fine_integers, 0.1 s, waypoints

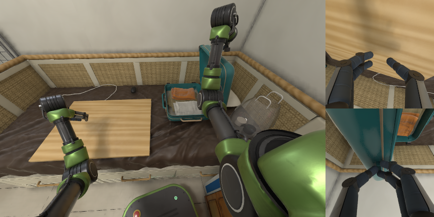R 685 -551 465, 55 -22 -81, 25 96 -9, 0, tips 0 -12 145, 12 9 146, -12 0 145. L 692 338 141, 32 -29 -90, 23 95 -22, 30, tips 0 24 145, 12 -23 146, -12 -23 146. Base. Head -18 46. Camera 110 -24 701, 66 -21 -72, -31 -95 0
68508,-55089,46511,2819,25123,-2166,0,0,-1162,14483,1152,940,14642,-1152,-46,14459,69211,33821,14066,2625,27428,-3724,3008,0,2418,14528,1151,-2276,14636,-1152,-2325,14615,0,0,0,-3131,8031

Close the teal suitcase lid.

69260,-51858,44497,2475,25264,-3217,55,0,-620,14329,1152,308,14349,-1151,-38,14458,69242,33731,14067,2625,27434,-3726,3081,0,2483,14512,1152,-2264,14642,-1151,-2313,14621,3,-29,-1,-3068,8032
